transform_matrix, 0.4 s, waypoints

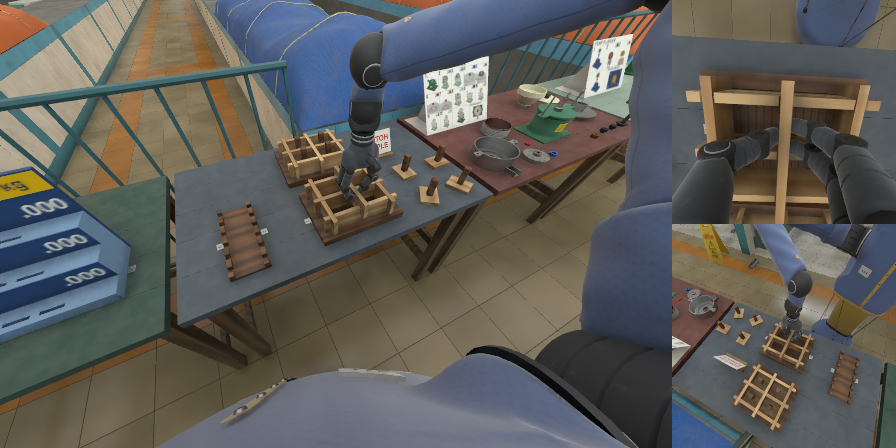R 658 -152 107, 0 2 -100, -29 96 2, 8, tips 0 -15 175, 15 15 177, -15 15 178. Base. Camera 133 -16 597, 63 -8 -77, -14 -99 0
matrix: -0.956 -0.295 0.004 0.658 -0.295 0.955 0.020 -0.152 -0.010 0.018 -1.000 0.107; gripper: 0.008; thumb: 0.000 -0.015 0.175; index: 0.015 0.015 0.177; middle: -0.015 0.015 0.178
base: 0.000 0.000 0.000

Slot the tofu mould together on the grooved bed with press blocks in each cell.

matrix: -0.956 -0.294 0.006 0.658 -0.294 0.955 0.021 -0.152 -0.012 0.018 -1.000 0.083; gripper: 0.000; thumb: 0.000 0.009 0.163; index: 0.015 -0.006 0.168; middle: -0.015 -0.008 0.168
